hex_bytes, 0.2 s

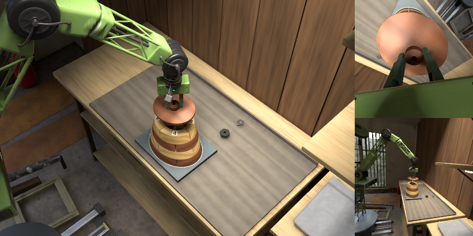R -35 1100 975, 0 100 0, -100 0 -8, 41. Base. Camera 1372, -2 77 64, 100 2 0

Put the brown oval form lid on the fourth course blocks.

7FD7FF83F800800800C15800800800
